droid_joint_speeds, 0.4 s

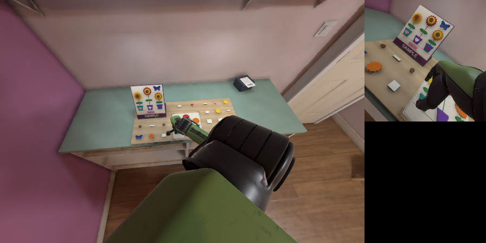R joints -16 23 112 -60 44, 412 -300 56, 9 5 -100, 88 -48 5, 37, tips 15 11 124, 15 82 125, 6 44 74, -10 40 66. Torso joints 814. Base. Head -46 57. Camera 98 -50 756, 37 -39 -84, -72 -69 0

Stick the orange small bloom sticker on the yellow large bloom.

[0.24, -0.55, -0.19, 0.26, -0.17, 0.62, 0.000, 0.000, 0.000, 0.000, 0.000, 0.000, 0.000, 0.000, 0.000, 0.000, 0.000, 0.000, 0.000, 0.000, 0.000, 0.000, 0.00, 0.00]
